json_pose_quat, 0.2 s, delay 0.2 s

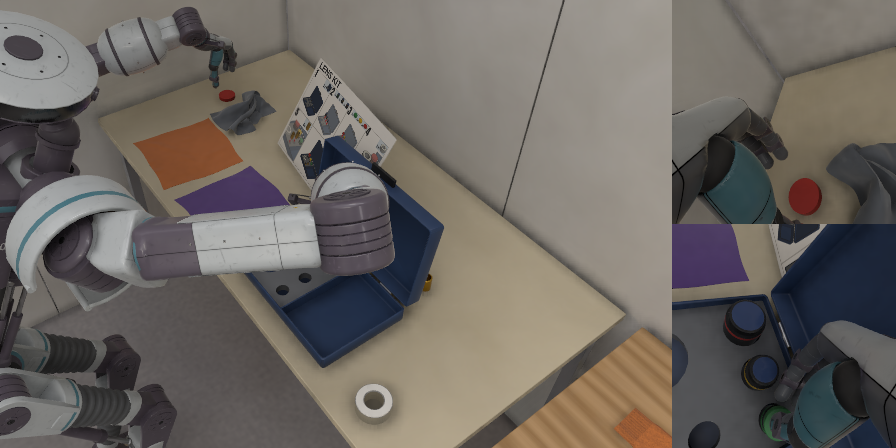R 607 -241 68, -24 -22 -94, 76 57 -33, 15, tips 22 45 152, 30 79 152, 6 83 153. L 797 544 109, 0 1 -100, -87 -50 0, 76, tips 21 -10 153, 30 -106 155, 6 -106 154. Base. Camera -86 -1047 1263, 46 53 -72, 77 -64 2
{"right": {"position": [0.607, -0.241, 0.068], "rotation": [0.059, -0.439, -0.883, 0.156], "gripper": 0.015, "thumb": [0.022, 0.045, 0.152], "index": [0.030, 0.079, 0.152], "middle": [0.006, 0.083, 0.153]}, "left": {"position": [0.797, 0.544, 0.109], "rotation": [0.003, -0.866, 0.500, 0.002], "gripper": 0.076, "thumb": [0.021, -0.010, 0.153], "index": [0.030, -0.106, 0.155], "middle": [0.006, -0.106, 0.154]}, "base": [0.000, 0.000, 0.000]}

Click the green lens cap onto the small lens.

{"right": {"position": [0.609, -0.240, 0.067], "index": [0.030, 0.078, 0.154], "middle": [0.006, 0.083, 0.154]}, "left": {"position": [0.797, 0.544, 0.108], "gripper": 0.077, "thumb": [0.022, -0.010, 0.153], "index": [0.030, -0.107, 0.155], "middle": [0.006, -0.107, 0.154]}}
